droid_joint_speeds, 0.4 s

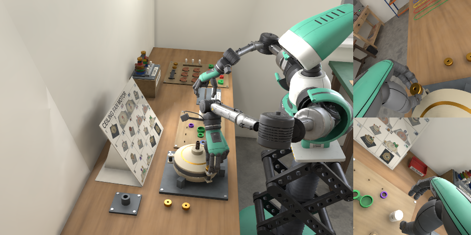R joints 107 76 -93 135 63 -73 62, 448 -215 151, 0 1 -100, 100 1 0, 56, tips 15 11 124, 24 82 125, 7 82 126, -10 40 66, -21 39 60. L joints 123 50 -119 116 92 -111 170, 410 274 109, 2 1 -100, 34 -94 -1, 18, tips 17 -30 124, 23 -66 125, 6 -62 125, -10 -43 55, -22 -42 51. Torso joints 230. Base. Camera 455 1283 926, 7 -85 -52, -99 -10 3

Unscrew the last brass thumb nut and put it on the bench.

[0.00, 0.00, 0.00, 0.00, 0.00, 0.00, 0.00, 0.42, 0.000, 0.000, 0.000, 0.000, 0.000, 0.000, 0.000, 0.000, 0.000, 0.000, 0.000, 0.000, 0.000, 0.000, 0.000, 0.00, 0.00, 0.00, -0.01, 0.00, -0.01, -0.01, 0.96, -0.005, 0.000, 0.002, 0.000, 0.000, 0.000, 0.000, 0.000, 0.000, 0.000, 0.000, 0.000, 0.000, 0.000, 0.000, 0.000, 0.000, 0.000, 0.000]
